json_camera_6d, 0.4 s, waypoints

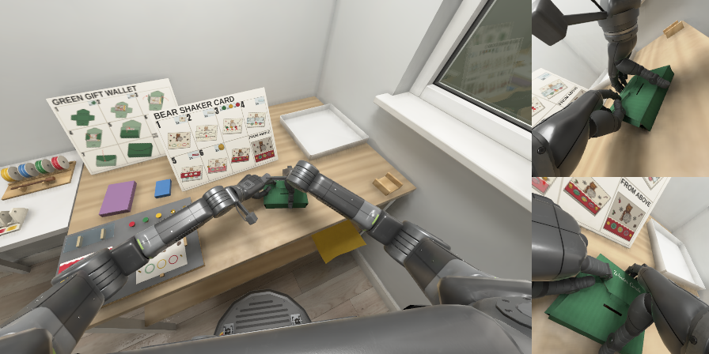R 85 52 749, 0 67 74, -3 -74 67, 96, tips 15 -30 112, 21 121 113, 4 123 113, -12 121 113, -29 116 93. L -15 65 731, 23 36 90, -59 79 -16, 0, tips 33 -78 94, 29 -109 121, 5 -40 64, -10 -37 58, -22 -37 54. Base. Head -7 50. Camera 1429, 0 -63 -78
{"right": {"position": [0.085, 0.052, 0.749], "rotation": [-1.000, 0.023, -0.016, -0.028, -0.741, 0.671], "gripper": 0.096, "thumb": [0.015, -0.030, 0.112], "index": [0.021, 0.121, 0.113], "middle": [0.004, 0.123, 0.113], "ring": [-0.012, 0.121, 0.113], "little": [-0.029, 0.116, 0.093]}, "left": {"position": [-0.015, 0.065, 0.731], "rotation": [0.770, 0.498, -0.398, -0.594, 0.788, -0.163], "gripper": 0.000, "thumb": [0.033, -0.078, 0.094], "index": [0.029, -0.109, 0.121], "middle": [0.005, -0.040, 0.064], "ring": [-0.010, -0.037, 0.058], "little": [-0.022, -0.037, 0.054]}, "base": [0.000, 0.000, 0.000], "head": [-0.115, 0.879]}

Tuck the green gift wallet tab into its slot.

{"right": {"position": [0.085, 0.048, 0.748], "rotation": [-1.000, 0.018, -0.009, -0.020, -0.763, 0.647], "gripper": 0.096, "thumb": [0.015, -0.025, 0.115], "index": [0.020, 0.118, 0.116], "middle": [0.004, 0.122, 0.115], "ring": [-0.012, 0.119, 0.114], "little": [-0.028, 0.115, 0.094]}, "left": {"position": [-0.015, 0.065, 0.731], "rotation": [0.770, 0.499, -0.398, -0.595, 0.787, -0.165], "gripper": 0.000, "thumb": [0.033, -0.078, 0.094], "index": [0.029, -0.107, 0.122], "middle": [0.005, -0.040, 0.064], "ring": [-0.010, -0.038, 0.058], "little": [-0.022, -0.037, 0.054]}, "base": [0.000, 0.000, 0.000], "head": [-0.115, 0.879]}
